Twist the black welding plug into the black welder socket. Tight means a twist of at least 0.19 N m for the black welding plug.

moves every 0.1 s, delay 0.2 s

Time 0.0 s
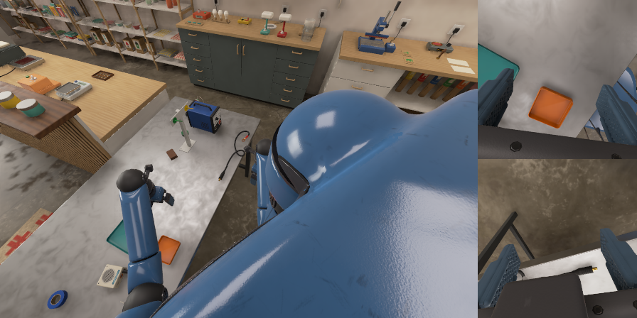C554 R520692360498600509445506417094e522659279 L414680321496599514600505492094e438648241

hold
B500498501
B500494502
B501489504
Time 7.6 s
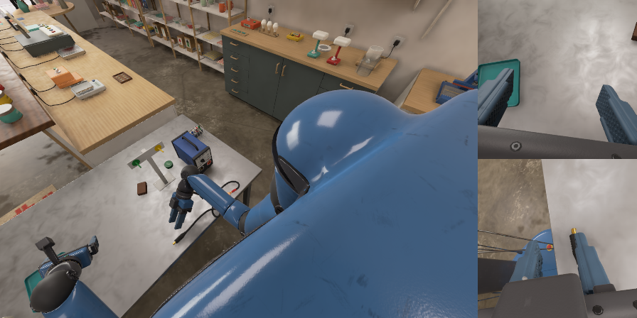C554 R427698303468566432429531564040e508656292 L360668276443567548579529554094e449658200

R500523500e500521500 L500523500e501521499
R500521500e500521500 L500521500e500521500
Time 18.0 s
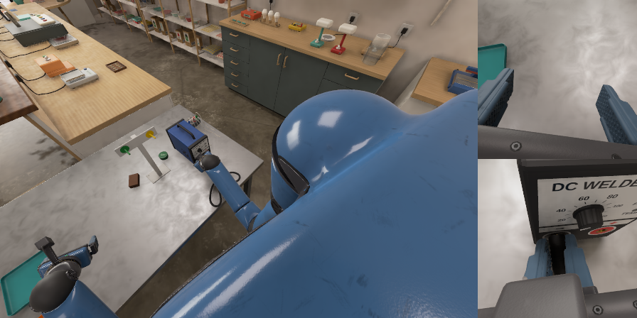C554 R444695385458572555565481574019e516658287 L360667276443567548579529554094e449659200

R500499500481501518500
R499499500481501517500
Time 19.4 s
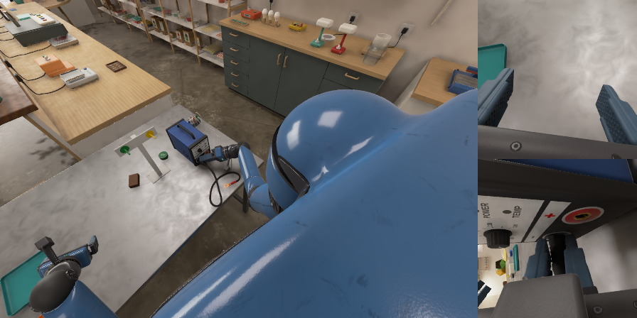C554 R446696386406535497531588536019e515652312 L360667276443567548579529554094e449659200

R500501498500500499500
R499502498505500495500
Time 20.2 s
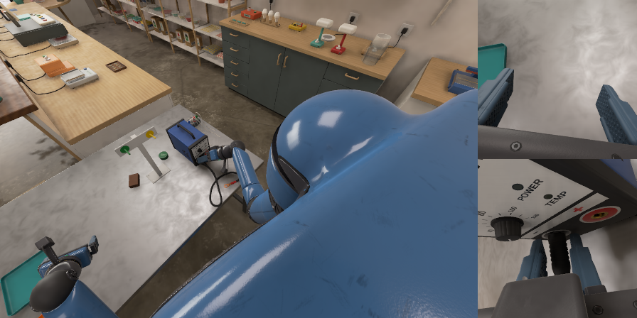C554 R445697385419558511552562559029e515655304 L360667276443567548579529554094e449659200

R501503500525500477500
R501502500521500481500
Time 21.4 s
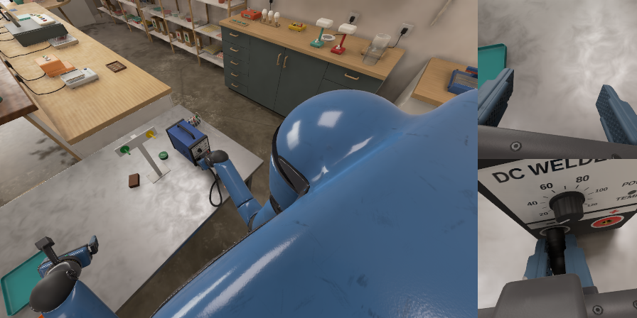C554 R445698385449573545566501575020e516658290 L360667276443567548579529554094e449659200

R499500499485500514500
R499500498484500514500
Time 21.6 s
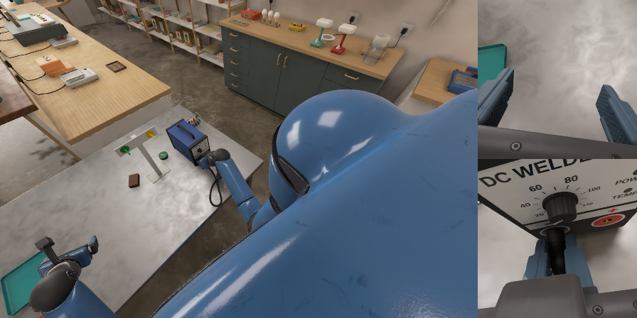C554 R445698385444573539566510574020e516658291 L360667276443567548579529554094e449659200

R498500498484500514500
R498500498484500515500
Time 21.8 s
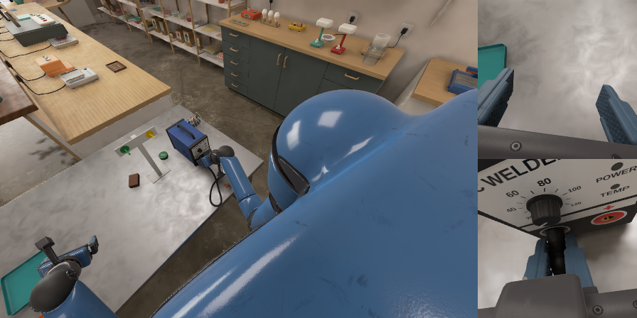C554 R445698384436571530564526572020e516658293 L360667276443567548579529554094e449659200

R498500498483500515500
R498499498483500515500
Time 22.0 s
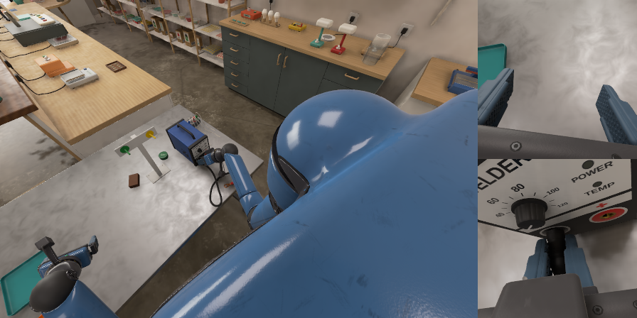C554 R445698384429567522560541568020e515657296 L360667276443567548579529554094e449659200

R499499498483500515500
R499499497483500515500
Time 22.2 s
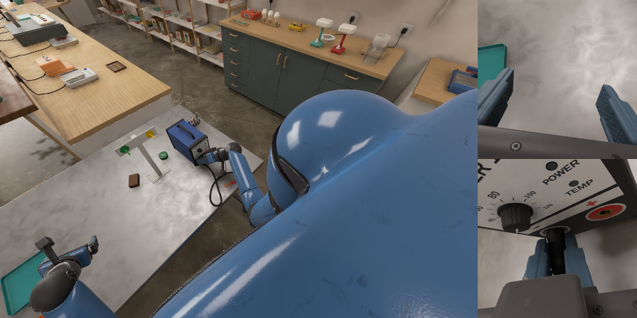C554 R444698384422561515555556562020e515657299 L360667276443567548579529554094e449659200

R500499496483500514500
R501498496483499515500
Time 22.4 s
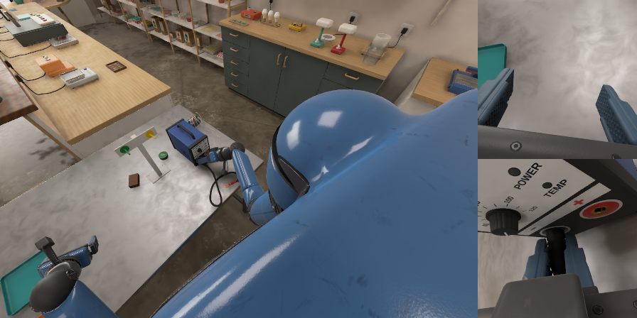C554 R445698384415553508548569555020e515656302 L360667276443567548579529554094e449659200

R501498495484499514500
R501498495489499509500
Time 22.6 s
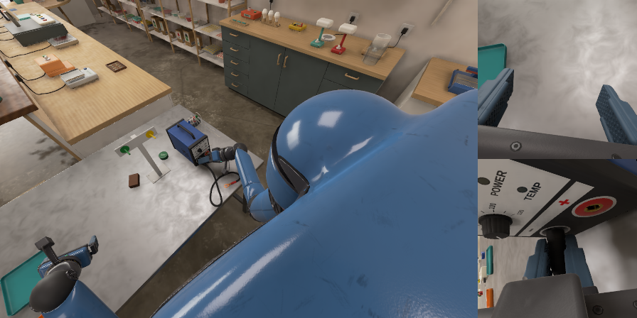C554 R445698384410544502540579546020e516655305 L360667276443567548579529554094e449659200

hold
R501499496
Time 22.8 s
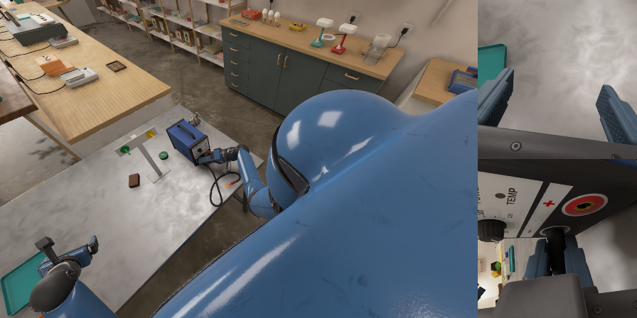C554 R445697383407536498532587537020e516654309 L360668276443567548579529554094e449659199

hold
hold
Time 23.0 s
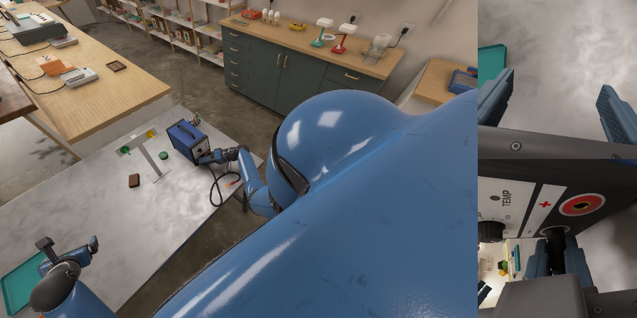C554 R445697383406534497531588535020e516653310 L360668276443567548579529554094e449659199

R500499499500500500500
hold
hold
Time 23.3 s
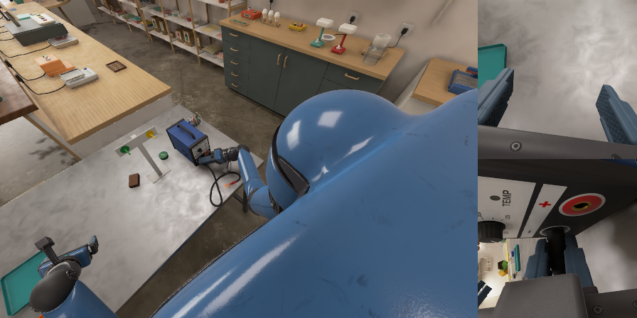C554 R445697384406534497531588535020e516653310 L360668276443567548579529554094e449659200

hold
R500499500
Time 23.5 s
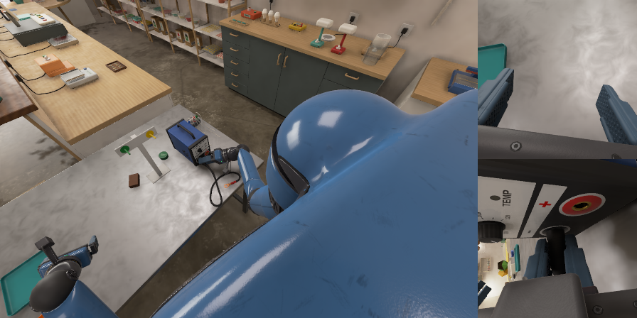C554 R445697384406534497531588535020e516653311 L360667276443567548579529554094e449659200

hold
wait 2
R500499500500500500512
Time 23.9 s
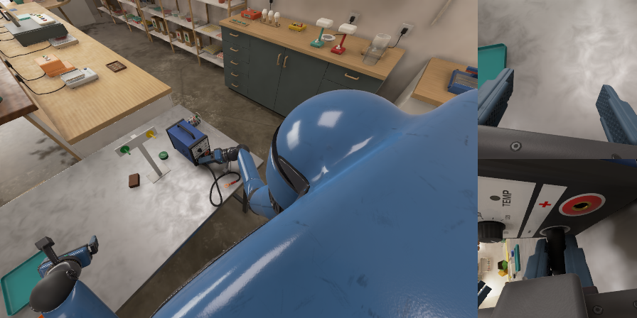C554 R445697384406534497531588535020e516653311 L360667276443567548579529554094e449659200

R501499498
R502499496
R502499496499499500500
hold
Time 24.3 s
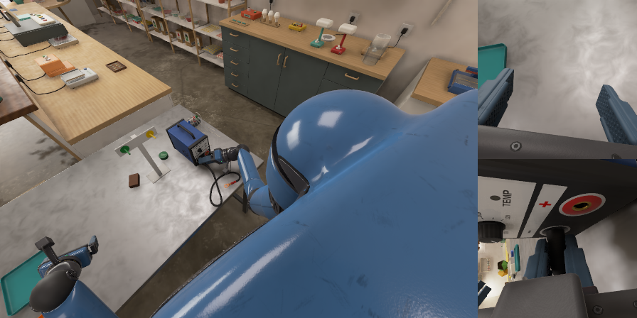C554 R445697384406535497531588535020e516653310 L360667276443567548579529554094e449659200

hold
hold
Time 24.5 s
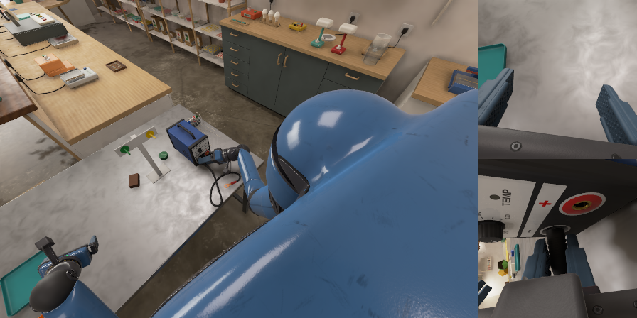C554 R445697383406534496531588535029e516653310 L360668276443567548579529554094e449659199

R500500500
R500501500
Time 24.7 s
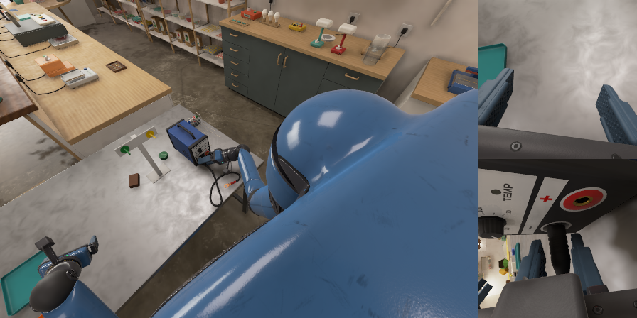C554 R445697383406534496531588535032e516653311 L360667276443567548579529554094e449659200

hold
R501500499
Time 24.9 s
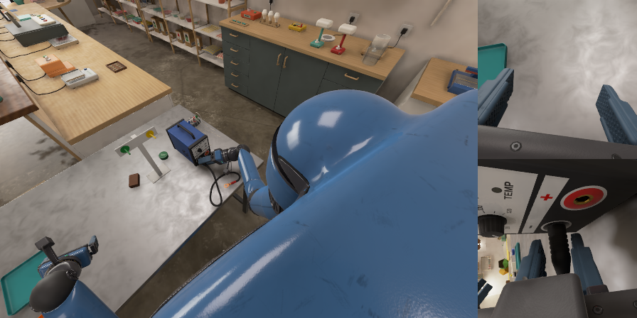C554 R445697383406534496531588535032e516653310 L360667276443567548579529554094e449659200

R501499499
hold
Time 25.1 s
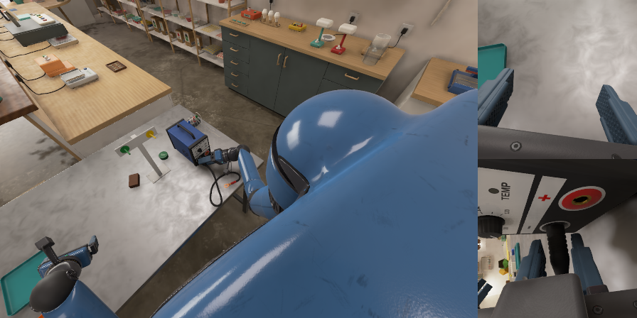C554 R445697383406535496531588535032e516653310 L360667276443567548579529554094e449659200

R500499500500500500508
R505497503
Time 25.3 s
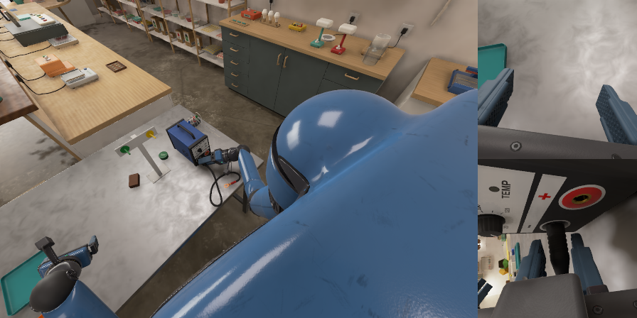C554 R445697383406534496531588535032e516654310 L360667276443567548579529554094e449659200

R512492506500500500518
R523484508
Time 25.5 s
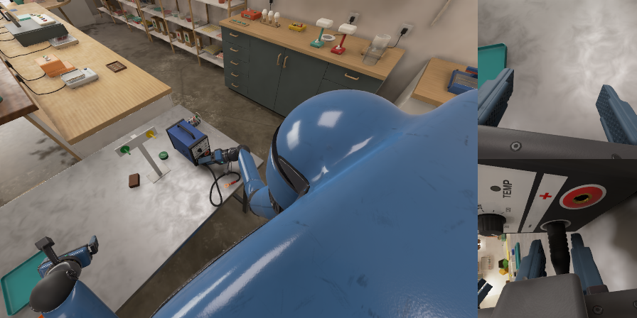C554 R445697383406534496531588535032e516654310 L360667276443567548579529554094e449659200

R534477507500500500526
R542470503
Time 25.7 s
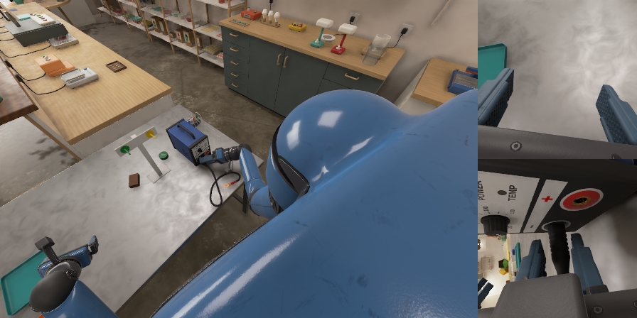C554 R448696384406534496531588535034e517653310 L360667276443567548579529554094e449659200

R546465497
R539469494
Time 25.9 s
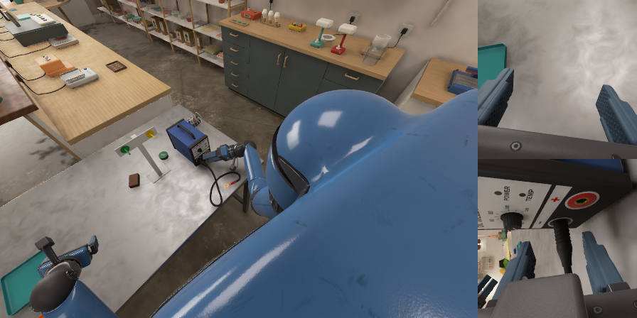C554 R455691386406535497531588535060e519654310 L360667276443567548579529554094e449659200

R526479493
R514488496
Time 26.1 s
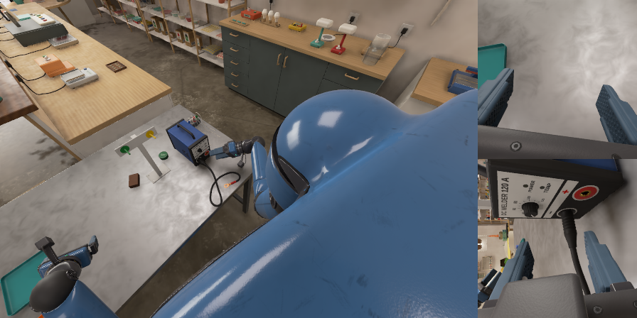C554 R465683385406535497531588535060e522655308 L360667276443567548579529554094e449659200

hold
hold
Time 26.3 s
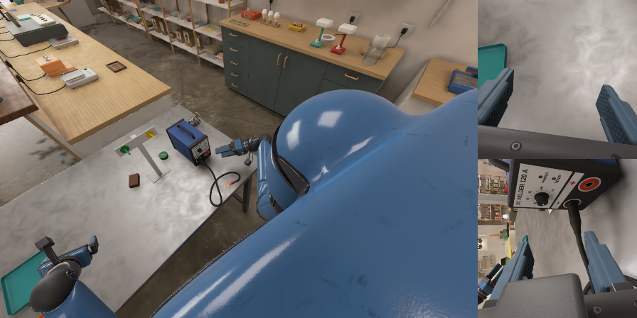C554 R471678384406535497532588535060e523655306 L360667276443567548579529554094e449659200

hold
hold
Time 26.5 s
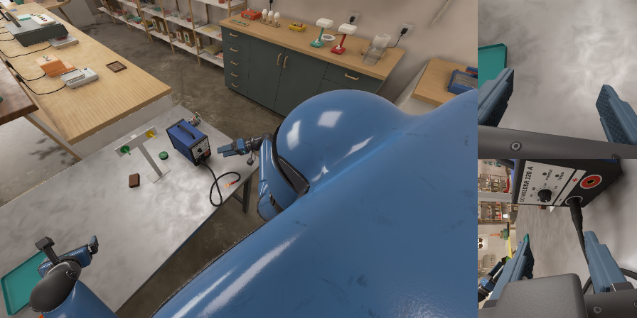C554 R473677384406535497531588535060e524655306 L360667276443567548579529554094e449659200

R500499499
hold
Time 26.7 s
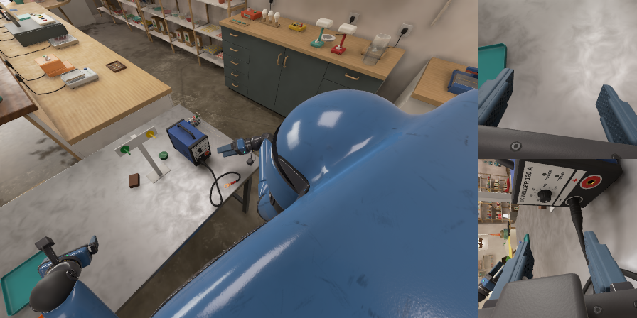C554 R473677384406535497531588535060e524655306 L360667276443567548579529554094e449659200

hold
hold
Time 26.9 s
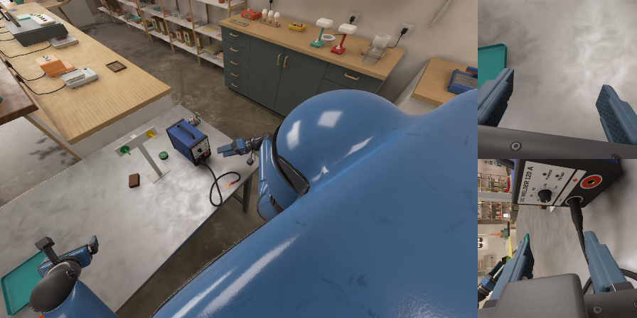C554 R473677384406534496531588535060e524655306 L360667276443567548579529554094e449659200

hold
hold
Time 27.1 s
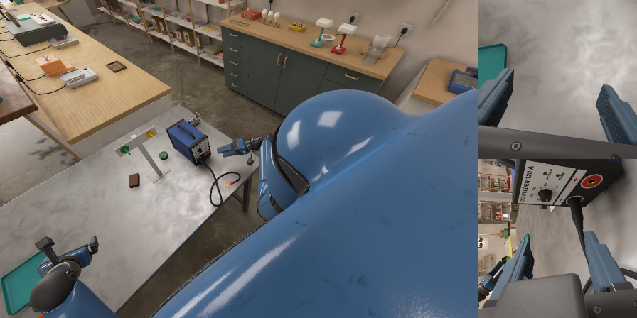C554 R473677384406534496531588535060e524655306 L360667276443567548579529554094e449659200

hold
hold
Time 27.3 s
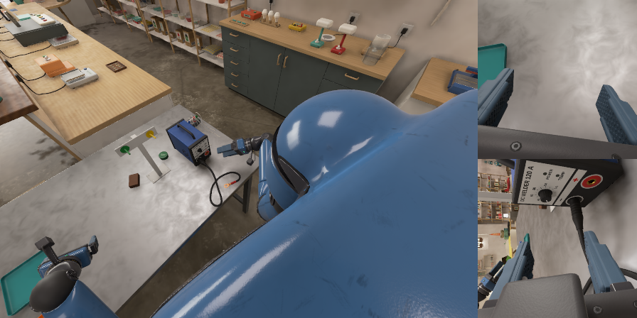C554 R473677384406534496531588535060e524655306 L360667276443567548579529554094e449659200

done
